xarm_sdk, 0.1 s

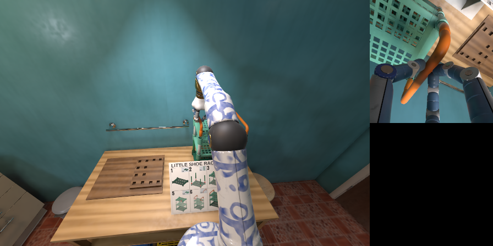R 606 16 451, 12 0 -99, 0 100 0, 9, tips 0 -18 145, 6 7 142, -6 7 142. Base. Camera 28 143 826, 82 -7 -56, -8 -100 0
arm.set_servo_cartesian([606.0, 15.7, 450.7, 179.8, 7.0, -179.8])
arm.set_gripper_position(51)
arm.move_thumb(0.0, -18.3, 145.4)
arm.move_index(5.8, 7.4, 142.0)
arm.move_middle(-5.7, 7.2, 142.0)
base.move(0.0, 0.0, 0.0)

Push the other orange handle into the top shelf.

arm.set_servo_cartesian([606.9, 15.2, 446.5, 180.4, 8.4, -180.4])
arm.set_gripper_position(0)
arm.move_thumb(0.0, 1.0, 135.2)
arm.move_index(-7.4, -5.5, 131.0)
arm.move_middle(8.0, -4.7, 130.3)
base.move(0.0, 0.2, 0.0)
